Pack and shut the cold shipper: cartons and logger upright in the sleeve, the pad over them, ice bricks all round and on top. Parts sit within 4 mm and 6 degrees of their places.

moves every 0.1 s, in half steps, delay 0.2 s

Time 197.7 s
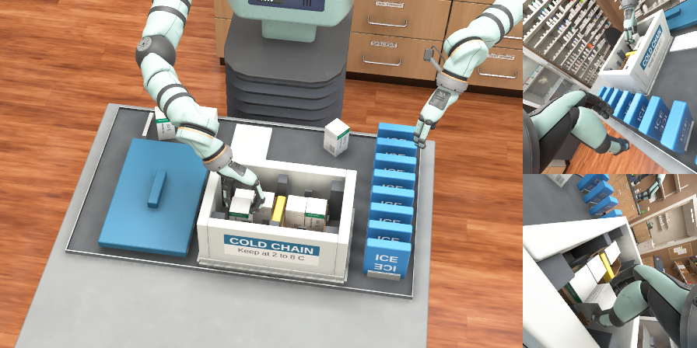C549 R485861535495595468599501486037t513512605i517562605m504561605e436826616 L584840569500600501555500584048t513491605i518431606m504430606e641799647

R499504501
hold
hold
R498498504
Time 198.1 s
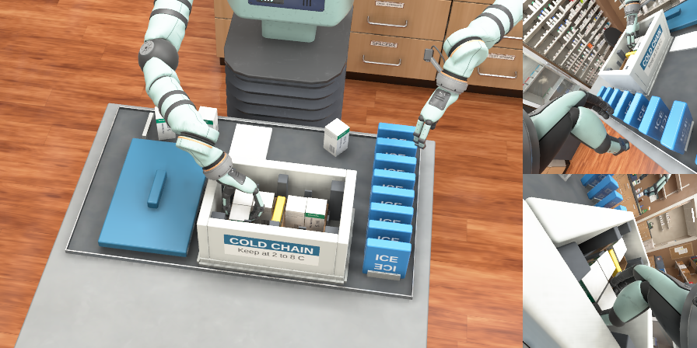C549 R485866535495594468599501486037t513512605i517562605m504561605e437828617 L584840569500600501555500584048t513491605i518431606m504430606e640799647

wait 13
Ri501494499
Rt500506499i500497499m500497499
Rt500499500i499500500m500501500
Ri499501500
Rt500499500i500502500m500502500
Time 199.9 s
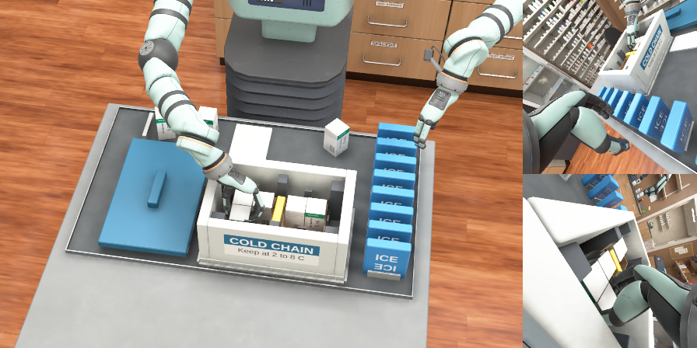C549 R485866535495595468599501486039t513511605i517562605m504562605e436829617 L584840569500600501555500584048t513491605i518431606m504430606e640799647

Rt500498500i500502500m500502500
Rt500497500i500503500m500503500
Rt500497500i500505500m500505500
Rt500499500
Rt500501500m500503500
hold
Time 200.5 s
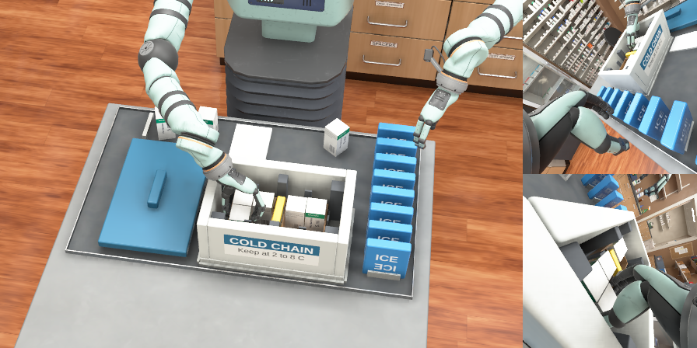C549 R485866535495595468599501486048t513508605i517568605m504568605e436829617 L584840569500600501555500584048t513491605i518431606m504430606e640799647

hold
R497478503t500498500i500503500m500503500
R497456503
R497436506
R494426511
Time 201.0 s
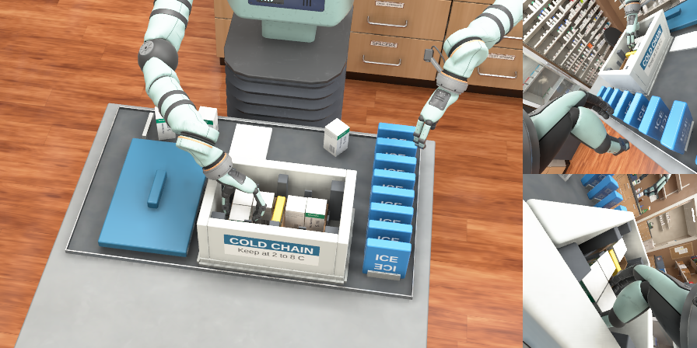C549 R485863535495595468599501486050t513508605i517570605m503570605e436827616 L584840569500600501555500584048t513491605i518431606m504430606e640799647

R484418528500498500500e464464502
R472420547500494500500
R460444569500492500500
R450472582501492499500
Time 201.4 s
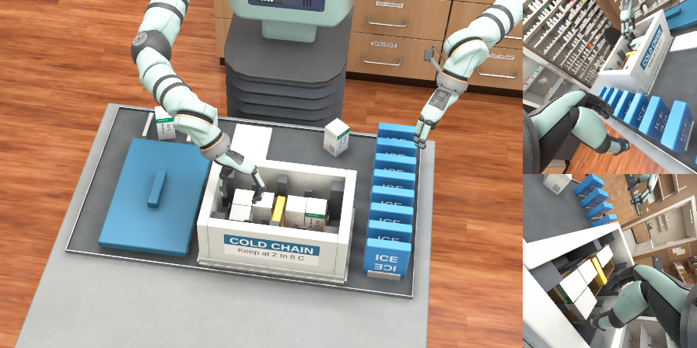C549 R483847538495594467599501487053t513507605i517571605m503571605e428820617 L584840569500600501555500584048t513491605i518431606m504430606e640799647

R446496589501490499500
R447508591501490499500
R447516591501490499500
R447518591501490499500
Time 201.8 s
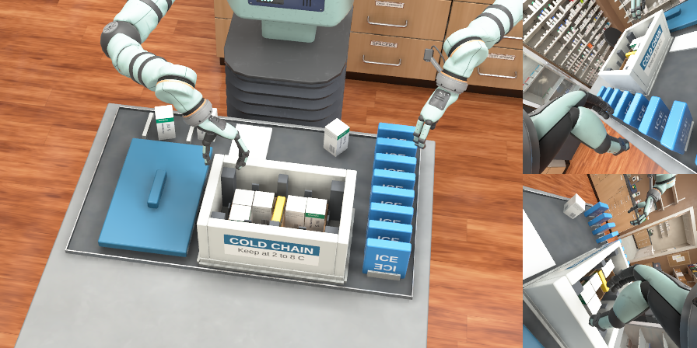C549 R473843556497594466600501494053t513507605i517572605m503572605e409823628 L584840569500600501555500584048t513491605i518431606m504430606e640799647

R447518591501490499500
R447518591500490500500
R444518591501490501500
R446518592503490500500
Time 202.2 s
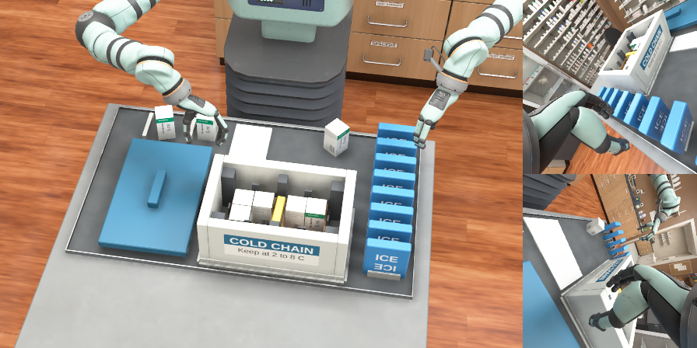C549 R461847575500594466600500501053t513507605i517572605m503572605e394827644 L584840569500600501555500584048t513491605i518431606m504430606e641799647

R447518591501490499500
R449518589501490499500
R449518589501490499500
R449520589501490499500
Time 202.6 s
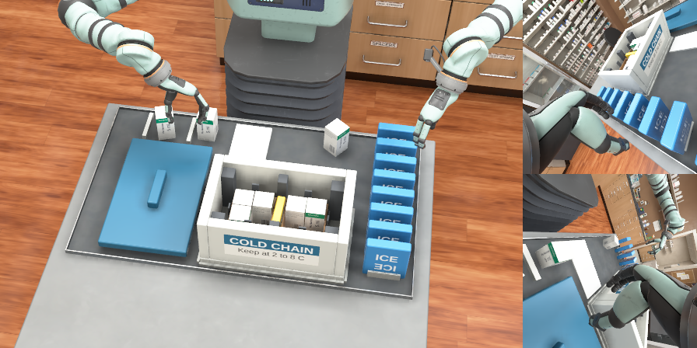C549 R451850592502594465600500507053t513507605i517572605m503572605e385827659 L584840569500600501555500584048t513491605i518431606m504430606e640799647

R453526583501490501500
R458534570501492501500
R474538545
R489536521
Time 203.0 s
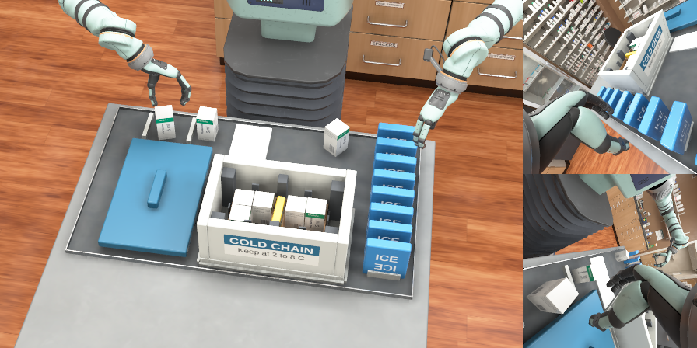C549 R439856612505594465599500515053t513507605i517572605m503572605e377822685 L584840569500600501555500584048t513491605i518431606m504430606e640799647

R497520506
hold
R500498503
R501498504500498500500
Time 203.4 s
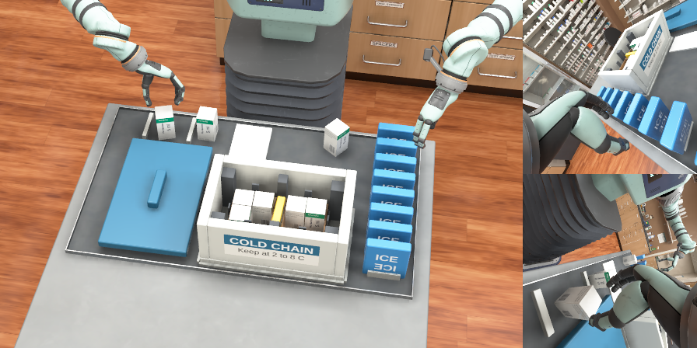C549 R437862616505594466599500516053t513507605i517572605m503572605e377823688 L584840569500600501555500584048t513491605i518431606m504430606e640800647

hold
hold
hold
hold
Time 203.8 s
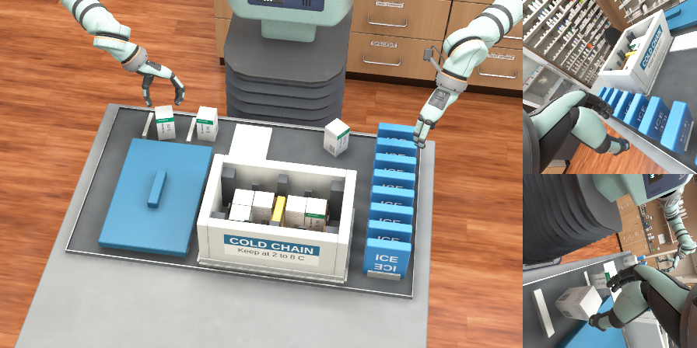C549 R437862616506594466599500516053t513507605i517572605m503572605e377823688 L584840569500600501555500584048t513491605i518431606m504430606e640799647

R500498500
R503498500
hold
hold
hold
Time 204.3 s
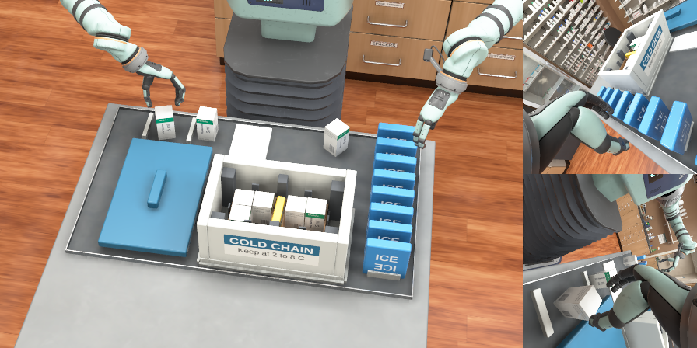C549 R437863616506594466599500516053t513507605i517572605m503572605e377824687 L584840569500600501555500584048t513491605i518431606m504430606e640799647

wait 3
R499516501
R496532501
R496534501
R499530501
R500516500
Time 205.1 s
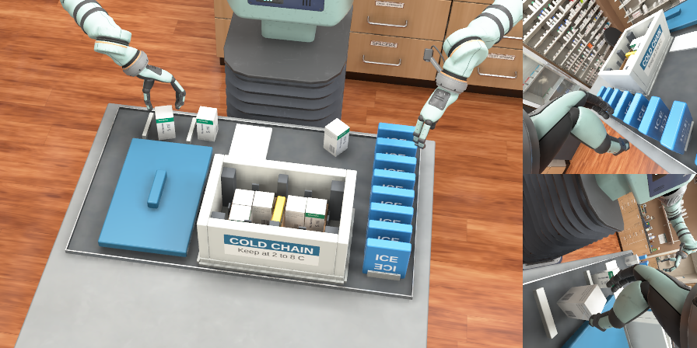C549 R437867616506594466599500517053t513507605i517572605m503572605e378827688 L584840569500600501555500584048t513491605i518431606m504430606e640799647

R501504501
hold
hold
hold
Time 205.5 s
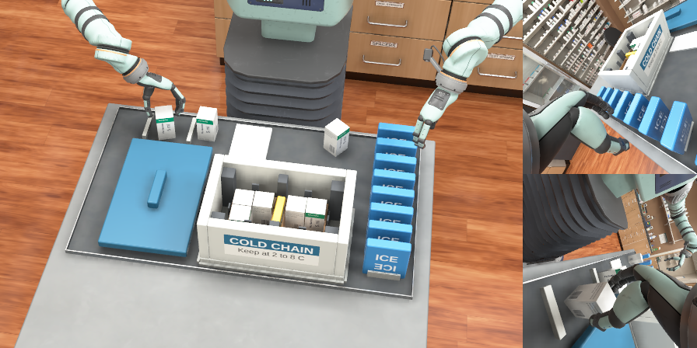C549 R437871615506594466599500516053t513507605i517572605m503572605e378829688 L584840569500600501555500584048t513491605i518431606m504430606e640799647

Rt500505500i500495500m500495500
hold
Rt500505500i500495500m500495500
Rt500505500i500495500m500495500
Ri500495500m500495500
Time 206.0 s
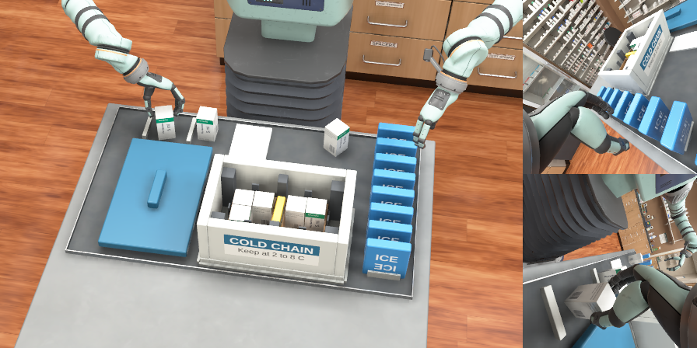C549 R437871615506594466599500516044t513511605i517567605m504567605e378829688 L584840569500600501555500584048t513491605i518431606m504430606e640799647

Rt500504500i500495500m500495500
Rt500502500i500499500m500501500
Rt500508499i500497500m500500499
Rt500513498i500494499m500498499
Ri500493499m500496499
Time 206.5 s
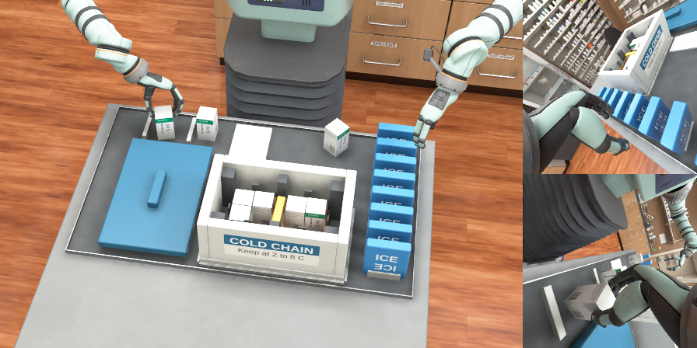C549 R437871615506594466599500516040t513512605i517564606m504565605e378829688 L584840569500600501555500584048t513491605i518431606m504430606e640799647

Rt501513498i500491498m500494499
Ri500490498
hold
Ri500492499
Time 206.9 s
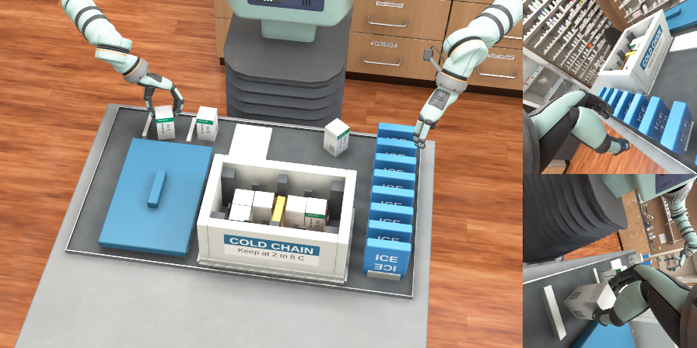C549 R437871615506594466599500516037t513514604i518563605m503564605e378829688 L584840569500600501555500584048t513491605i518431606m504430606e640799647

hold
R500486503
R500464503
R503442500
R504424496
